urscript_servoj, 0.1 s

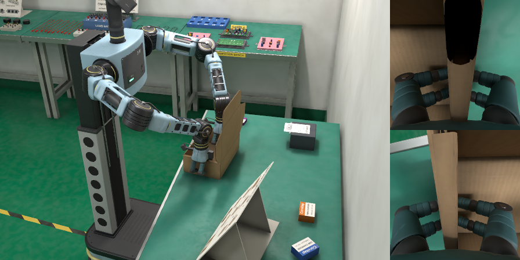R joints 82 32 -115 88 83 -62 -27, 467 -149 10, -1 -2 -100, 5 100 -2, 3, tips 19 -11 107, 19 7 107, -19 8 107, -19 -11 108. L joints 80 21 -114 80 85 -62 -32, 480 93 2, 0 1 -100, 6 100 1, 4, tips 19 11 107, 19 -9 105, -19 -9 106, -19 12 106. Torso joints 755. Base. Camera 1017 -1606 1193, -31 79 -53, 94 35 -2
servoj([1.4340, 0.5544, -2.0007, 1.5415, 1.4494, -1.0902, -0.4756]) # right
rq_move(249) # right
set_thumb([0.019, -0.011, 0.107]) # right
set_index([0.019, 0.007, 0.107]) # right
set_middle([-0.019, 0.008, 0.107]) # right
set_ring([-0.019, -0.011, 0.108]) # right
servoj([1.4012, 0.3718, -1.9863, 1.3876, 1.4837, -1.0869, -0.5541]) # left
rq_move(246) # left
set_thumb([0.019, 0.011, 0.107]) # left
set_index([0.019, -0.009, 0.105]) # left
set_middle([-0.019, -0.009, 0.106]) # left
set_ring([-0.019, 0.012, 0.106]) # left
set_torso([0.755])
set_base([0.000, 0.000, 0.0000])

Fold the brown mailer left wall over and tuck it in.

servoj([1.4269, 0.5403, -1.9970, 1.5174, 1.4576, -1.0912, -0.4888]) # right
rq_move(255) # right
set_thumb([0.019, -0.002, 0.101]) # right
set_index([0.019, -0.007, 0.095]) # right
set_middle([-0.019, -0.007, 0.095]) # right
set_ring([-0.019, 0.006, 0.094]) # right
servoj([1.3693, 0.3536, -1.9965, 1.3441, 1.4820, -1.0697, -0.5725]) # left
rq_move(255) # left
set_thumb([0.019, 0.008, 0.106]) # left
set_index([0.019, -0.004, 0.104]) # left
set_middle([-0.019, -0.005, 0.105]) # left
set_ring([-0.019, 0.006, 0.104]) # left
set_torso([0.754])
set_base([0.000, 0.000, 0.0001])
